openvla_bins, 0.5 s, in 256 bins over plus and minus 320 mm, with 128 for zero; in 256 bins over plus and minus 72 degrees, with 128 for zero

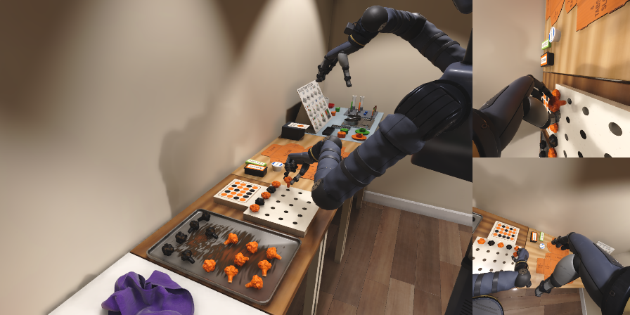R 329 -259 1106, -1 92 39, -66 -30 69, 96, tips 15 -12 123, 21 106 124, 4 106 125, -13 107 122, -28 104 102. L 212 87 1307, -54 83 9, 41 36 -84, 20, tips 15 -23 124, 15 -70 125, 7 -45 63, -10 -43 56, -22 -42 51. Base. Camera 673, 1 -92 -40

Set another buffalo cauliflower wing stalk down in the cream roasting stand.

128 128 128 128 128 128 255 128 128 128 128 128 128 128 128 128 128 128 128 128 128 128 128 129 129 128 128 128 12 128 128 128 128 128 128 128 128 128 128 128 128 128 128 128 128 128 128
